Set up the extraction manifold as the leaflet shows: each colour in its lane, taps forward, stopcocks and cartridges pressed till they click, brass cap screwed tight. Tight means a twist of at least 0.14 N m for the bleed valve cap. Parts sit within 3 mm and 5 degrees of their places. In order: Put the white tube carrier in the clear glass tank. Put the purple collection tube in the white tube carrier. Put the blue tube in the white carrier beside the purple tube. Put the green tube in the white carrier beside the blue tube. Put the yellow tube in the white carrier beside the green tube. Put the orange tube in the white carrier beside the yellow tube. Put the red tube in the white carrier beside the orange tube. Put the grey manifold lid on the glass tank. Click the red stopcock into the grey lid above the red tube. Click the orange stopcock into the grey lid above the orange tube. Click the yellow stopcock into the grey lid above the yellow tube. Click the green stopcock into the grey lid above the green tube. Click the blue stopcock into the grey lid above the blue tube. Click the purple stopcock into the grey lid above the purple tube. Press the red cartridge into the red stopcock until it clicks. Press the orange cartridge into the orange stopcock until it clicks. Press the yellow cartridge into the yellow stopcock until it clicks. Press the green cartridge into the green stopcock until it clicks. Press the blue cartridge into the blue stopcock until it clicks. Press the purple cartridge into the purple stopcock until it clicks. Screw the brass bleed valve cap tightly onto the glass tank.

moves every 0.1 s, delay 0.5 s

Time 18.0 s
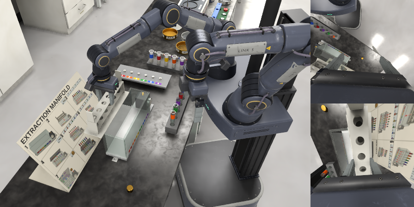C546 R450723470500600500406500534044e512646515 L530674415500600500518500402110e608611420

R532500508500499500500
R530500508
R522503505
R515507504e502495505
R507505502
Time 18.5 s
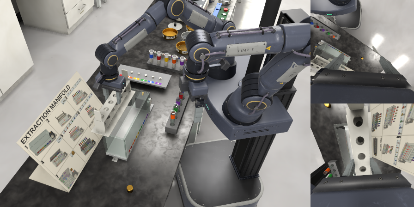C546 R461723472500600500406500534044e518637518 L530674415500600500518500402110e608611420

hold
hold
hold
hold
R501499502
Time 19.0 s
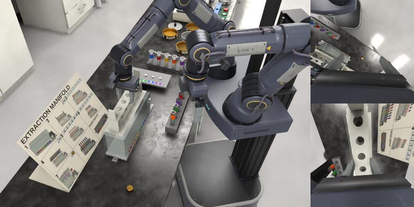C546 R471726475500600500406500533044e522631521 L530674415500600500518500402110e608611420

hold
R500499502
R500499502
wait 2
R501500500
R502501499499501500500
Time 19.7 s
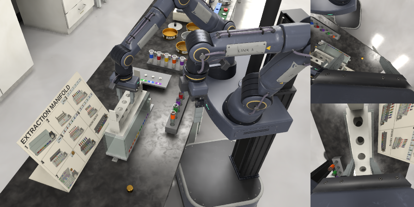C546 R471726475500600500406500533044e522631522 L530674415500600500518500402110e608611420

R502504499
R501505500
R501506501
R501506502
hold
R500500501
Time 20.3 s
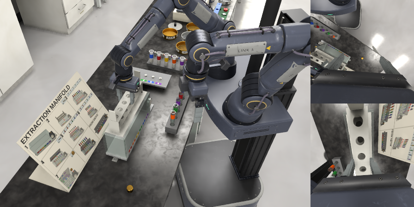C546 R471727474500600499406500534044e522631521 L530674415500600500518500402110e608611420

hold
hold
R501509501
R501520501
R501527502
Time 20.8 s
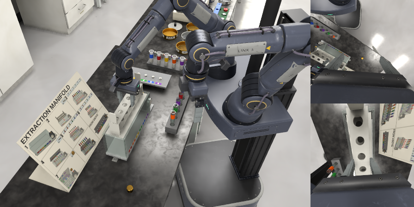C546 R471730474500600500406500534044e521632521 L530674415500600500518500402110e608611420

R501527501
R502529501
R501529501
R500529501
R501527501
R501524501
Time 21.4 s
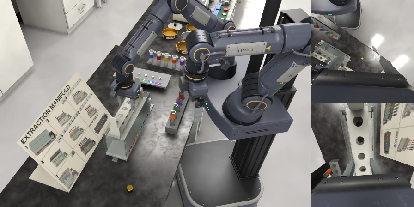C546 R471739474500600500406500534044e518636518 L530674415500600500518500402110e608611420

R501519501
R501514501
R501509501
R501505501
hold
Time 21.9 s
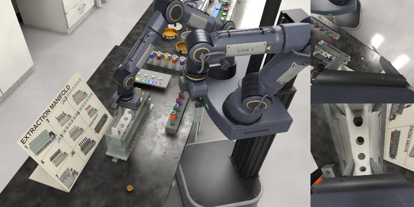C546 R471755474500600500406500534044e514645514 L530674415500600500518500402110e608611420

hold
hold
R500499501500500501510
R500499501500500501506
hold
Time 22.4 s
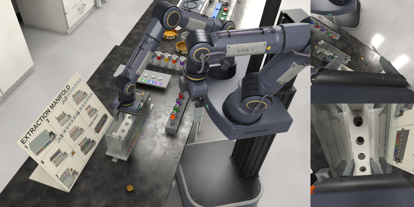C546 R471761474500600500406500534044e512648513 L530674415500600500518500402110e608611420

hold
hold
hold
hold
hold
R501487501e500494507
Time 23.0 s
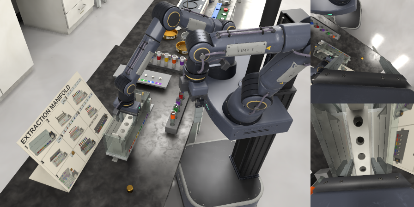C546 R471761474499600500406499534050e513647512 L530674415500600500518500402110e608611420

R501473501500500499500e504486511
R501459500
R501453501
R502453503
R503458507
R507464518
R512468530
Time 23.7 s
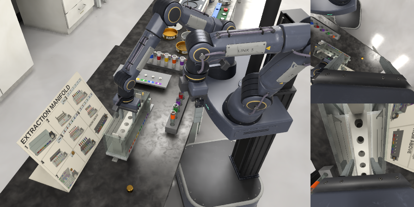C546 R471751474500600500406500534050e515642516 L530674415500600500518500402110e608611420

R516471540
R517476544
R518479547
R519481548e520479539
R519482547
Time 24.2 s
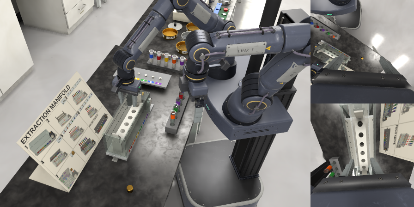C546 R474730481500600500406500534050e523628525 L530674415500600500518500402110e608611420

R519483549
R519484549
R519484549
R519485548
R519486548
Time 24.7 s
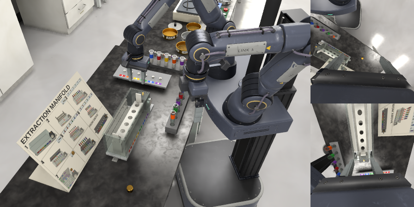C546 R483719505500600499406500534050e534616545 L530674415500600500518500402110e608611420

R519487548
R519488548
R519488548
R518488545
R515491537
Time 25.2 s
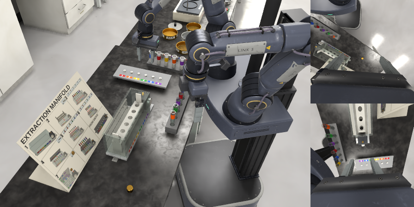C546 R493711531500600499406500534050e551609563 L530674416500600500518500402110e608611420

R512494527
R507496515
hold
hold
hold
